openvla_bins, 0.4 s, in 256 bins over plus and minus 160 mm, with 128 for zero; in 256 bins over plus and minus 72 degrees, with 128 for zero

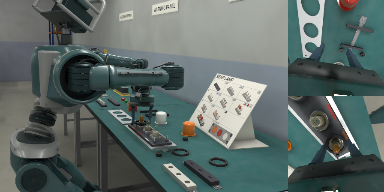R -11 115 1334, -2 98 19, -100 -2 -3, 65. L -16 31 1600, -2 98 19, 93 -6 37, 70. Base. Camera 419, 2 -98 -19

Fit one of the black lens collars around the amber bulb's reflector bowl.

127 138 130 128 128 128 145 128 128 128 128 128 128 163 128 128 128
